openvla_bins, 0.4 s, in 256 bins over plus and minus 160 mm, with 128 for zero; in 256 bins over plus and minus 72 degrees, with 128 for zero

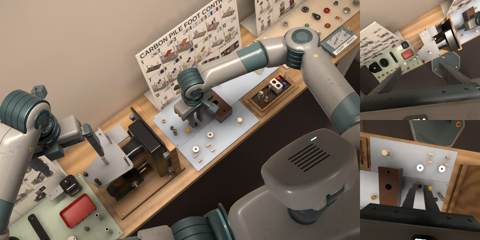R 57 3 1357, 9 44 89, -77 60 -22, 25. L -263 99 938, 9 44 89, 94 -34 7, 128. Base. Camera 1260, -9 -44 -90

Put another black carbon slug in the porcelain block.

128 128 128 128 128 128 50 128 128 128 128 128 128 255 128 128 128
